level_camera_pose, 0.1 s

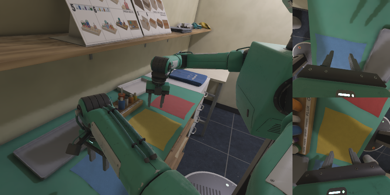R 88 409 687, 1 100 0, 100 -1 -1, 50. L -109 443 350, 0 100 0, -86 0 52, 50. Base. Camera 546, 5 48 88, 99 -10 0
R522602422501600500600499499050 L473611338500600500414500552050 B500500500

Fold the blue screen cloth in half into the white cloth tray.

R518603412501600500598499483050 L471612336
